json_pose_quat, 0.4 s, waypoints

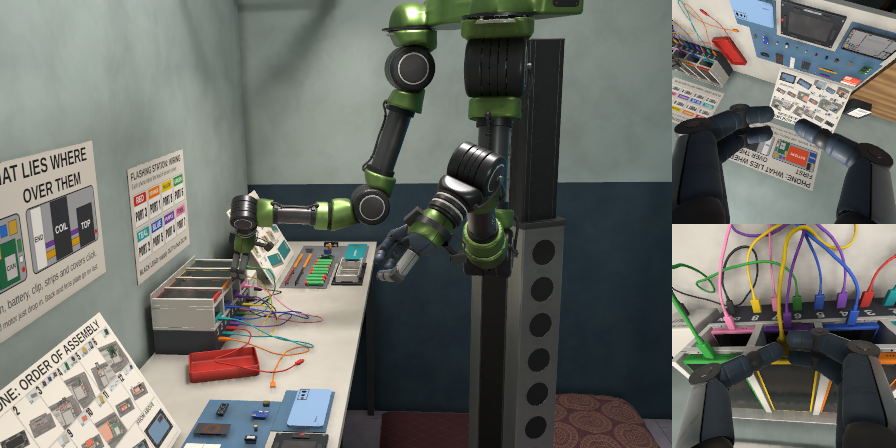R 527 -422 145, 15 -16 -98, 40 91 -9, 3, tips 0 -9 129, 12 11 131, -12 11 131. L 425 450 396, 56 -47 -68, 41 87 -26, 20, tips 0 19 129, 12 -18 130, -12 -18 131. Base. Camera 812 1474 735, -28 -93 -23, -95 30 -3
{"right": {"position": [0.527, -0.422, 0.145], "rotation": [0.089, 0.200, 0.974, -0.066], "gripper": 0.003, "thumb": [0.000, -0.009, 0.129], "index": [0.012, 0.011, 0.131], "middle": [-0.012, 0.011, 0.131]}, "left": {"position": [0.425, 0.450, 0.396], "rotation": [0.346, 0.150, 0.904, -0.202], "gripper": 0.020, "thumb": [0.000, 0.019, 0.129], "index": [0.012, -0.018, 0.130], "middle": [-0.012, -0.018, 0.131]}, "base": [0.000, 0.000, 0.000]}

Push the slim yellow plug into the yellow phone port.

{"right": {"position": [0.530, -0.422, 0.148], "rotation": [0.094, 0.197, 0.974, -0.066], "gripper": 0.000, "thumb": [0.000, 0.006, 0.117], "index": [0.012, -0.002, 0.123], "middle": [-0.012, -0.003, 0.123]}, "left": {"position": [0.426, 0.450, 0.398], "rotation": [0.345, 0.150, 0.904, -0.202], "thumb": [0.000, 0.020, 0.130], "middle": [-0.012, -0.018, 0.130]}}
